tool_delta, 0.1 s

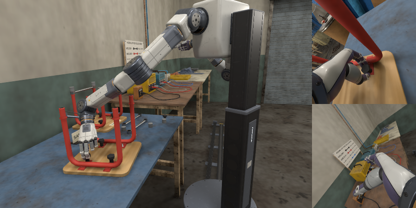R 176 -59 1631, -90 25 35, 34 -11 94, 96, tips 15 -12 123, 21 106 124, 4 106 125, -13 107 122, -28 104 102. L -333 424 779, 0 100 0, -24 0 97, 25, tips 15 -26 124, 23 -66 126, 6 -65 125, -10 -40 63, -21 -40 57. Base. Camera 1201, -1 25 97, 100 4 0

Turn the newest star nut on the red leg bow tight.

R500500500 L501499500500500551485t501483496i499511497m499508497r500500498l501499498 B500500500
